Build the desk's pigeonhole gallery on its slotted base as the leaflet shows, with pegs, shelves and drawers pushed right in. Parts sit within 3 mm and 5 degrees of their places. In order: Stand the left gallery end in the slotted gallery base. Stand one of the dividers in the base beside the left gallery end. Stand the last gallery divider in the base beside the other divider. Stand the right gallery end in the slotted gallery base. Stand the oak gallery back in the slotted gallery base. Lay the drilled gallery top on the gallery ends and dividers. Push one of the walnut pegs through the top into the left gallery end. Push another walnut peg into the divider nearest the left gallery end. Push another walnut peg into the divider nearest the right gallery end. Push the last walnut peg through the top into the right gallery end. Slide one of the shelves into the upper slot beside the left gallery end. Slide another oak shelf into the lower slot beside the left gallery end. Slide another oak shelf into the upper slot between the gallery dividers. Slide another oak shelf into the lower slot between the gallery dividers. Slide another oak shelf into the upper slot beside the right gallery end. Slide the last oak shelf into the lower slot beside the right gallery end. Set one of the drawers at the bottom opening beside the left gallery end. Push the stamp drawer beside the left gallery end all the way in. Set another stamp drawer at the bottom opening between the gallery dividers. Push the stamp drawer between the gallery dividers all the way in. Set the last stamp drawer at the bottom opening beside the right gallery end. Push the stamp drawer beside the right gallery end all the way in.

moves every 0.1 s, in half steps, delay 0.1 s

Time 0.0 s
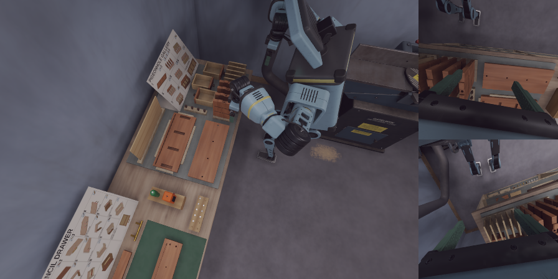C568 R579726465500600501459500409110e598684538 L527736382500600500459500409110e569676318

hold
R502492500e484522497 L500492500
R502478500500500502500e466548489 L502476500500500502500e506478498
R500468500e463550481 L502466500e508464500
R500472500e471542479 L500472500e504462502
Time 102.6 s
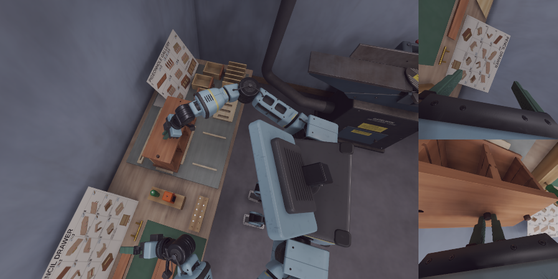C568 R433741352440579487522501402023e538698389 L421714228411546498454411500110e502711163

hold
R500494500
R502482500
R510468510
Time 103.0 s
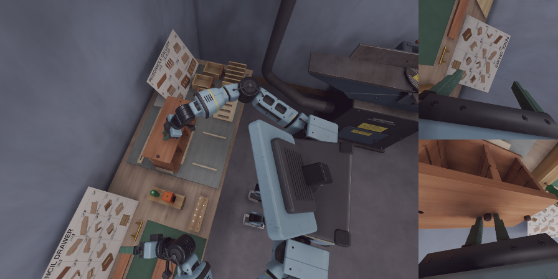C568 R433740352440579487522501402024e538698389 L421714228411546498454411500110e502711163

R523460529
R534466555
R541482581e550498552
R546496596e558500556
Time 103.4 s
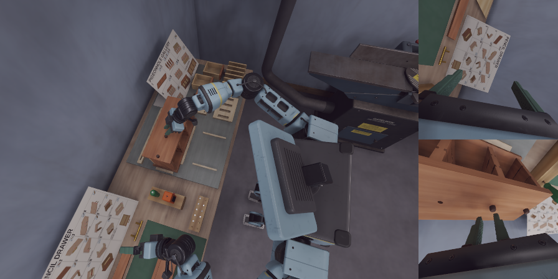C568 R438733359440579487522501402024e543695394 L421714228411546498454411500110e503711163

R546500600
R546498598
R548502596
R548500596
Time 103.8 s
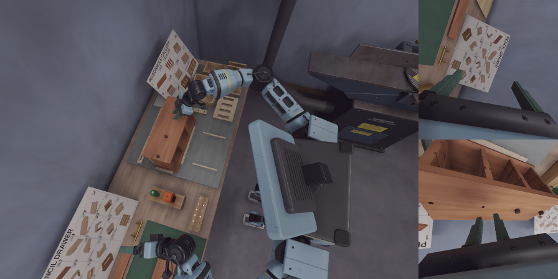C568 R448732380439579487522501402024e556697406 L421714228411546498454411500110e502711163

R546498598e555508532
R546500600e549504526
R546498598
R544510594
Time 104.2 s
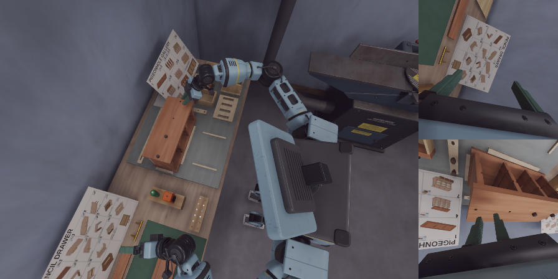C568 R459732402440579487522501402024e568699413 L421714228411546498454411500110e502711163

R539534589
R527558567
R511586534
R498604510e504532504
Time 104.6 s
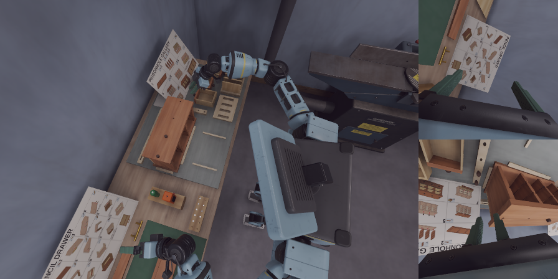C568 R467739421440579487522501402024e576705417 L421714228411546498454411500110e503711163

R494608500e496528500
R494602498
R494590500
R496574500
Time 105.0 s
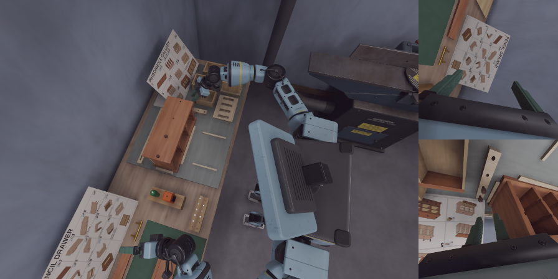C568 R466764422440579487522501402024e575714417 L421714228411546498454411500110e503711163

R496548500
R498526498
R500514500
R500506500
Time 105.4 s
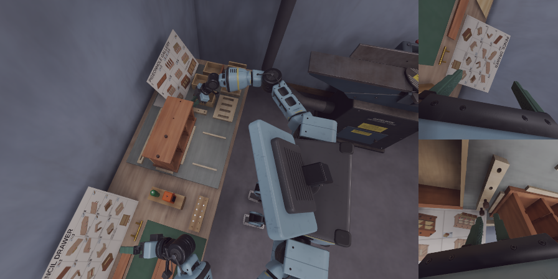C568 R466774422440579487522501402024e574717417 L421714228411546498454411500110e503711163

hold
hold
hold
R496510500
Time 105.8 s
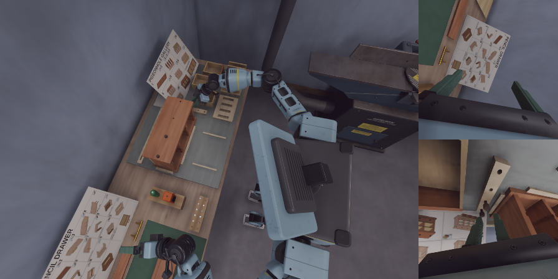C568 R466775422440579487522501402024e574718417 L421714228411546498454411500110e503711163

R490520498
R484530499
R482534499
R486532497
